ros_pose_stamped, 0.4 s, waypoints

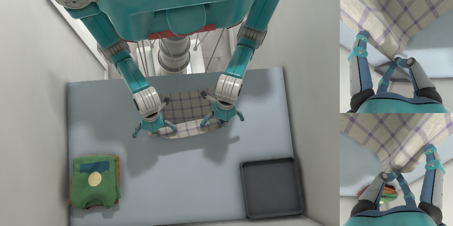R 413 -145 907, 42 0 -91, 91 0 42, 0, tips 0 -1 122, 76 0 122, 0 7 123, -76 0 122. L 413 110 909, 42 0 -91, -91 1 -42, 0, tips 0 3 122, 75 0 122, 0 -5 122, -76 0 122. Base. Camera 482 -100 1932, -13 2 -99, 16 99 0
right_pose: {position: {x: 0.4125, y: -0.1453, z: 0.9074}, orientation: {x: 0.690, y: 0.692, z: 0.151, w: 0.151}}
right_gripper: {position: 0.0000}
right_thumb: {thumb_x: 0.0000, thumb_y: -0.0009, thumb_z: 0.1223}
right_index: {index_x: 0.0756, index_y: 0.0000, index_z: 0.1219}
right_middle: {middle_x: 0.0000, middle_y: 0.0067, middle_z: 0.1231}
right_ring: {ring_x: -0.0759, ring_y: 0.0000, ring_z: 0.1219}
left_pose: {position: {x: 0.4130, y: 0.1101, z: 0.9085}, orientation: {x: -0.686, y: 0.694, z: -0.153, w: 0.154}}
left_gripper: {position: 0.0000}
left_thumb: {thumb_x: 0.0000, thumb_y: 0.0034, thumb_z: 0.1222}
left_index: {index_x: 0.0754, index_y: 0.0000, index_z: 0.1220}
left_middle: {middle_x: 0.0000, middle_y: -0.0045, middle_z: 0.1217}
left_ring: {ring_x: -0.0756, ring_y: 0.0000, ring_z: 0.1216}
base: {forward: 0.0000, left: 0.0000, turn_left: 0.000}

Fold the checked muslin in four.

right_pose: {position: {x: 0.3745, y: -0.1457, z: 0.9066}, orientation: {x: 0.689, y: 0.691, z: 0.156, w: 0.155}}
right_thumb: {thumb_x: 0.0000, thumb_y: 0.0302, thumb_z: 0.0921}
right_index: {index_x: 0.0758, index_y: 0.0000, index_z: 0.1219}
right_middle: {middle_x: 0.0000, middle_y: -0.0348, middle_z: 0.0752}
right_ring: {ring_x: -0.0764, ring_y: 0.0000, ring_z: 0.1217}
left_pose: {position: {x: 0.3737, y: 0.1087, z: 0.9083}, orientation: {x: -0.685, y: 0.693, z: -0.158, w: 0.159}}
left_thumb: {thumb_x: 0.0000, thumb_y: -0.0274, thumb_z: 0.0931}
left_index: {index_x: 0.0753, index_y: 0.0000, index_z: 0.1214}
left_middle: {middle_x: 0.0000, middle_y: 0.0346, middle_z: 0.0764}
left_ring: {ring_x: -0.0751, ring_y: 0.0000, ring_z: 0.1221}
